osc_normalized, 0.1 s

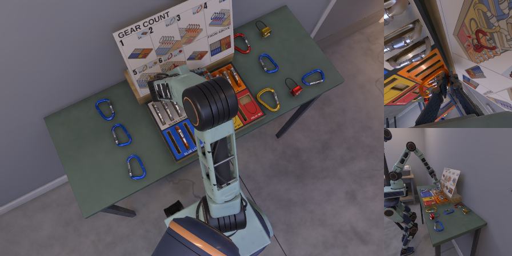R 512 -203 114, 26 -70 -67, 92 -2 38, 8. Base. Camera 30 93 1143, 28 -15 -95, -47 -88 0

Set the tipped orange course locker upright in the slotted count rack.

[0.002, -0.001, -0.031, 0.000, 0.000, 0.000, 1.00, 0.000, 0.000, 0.000]
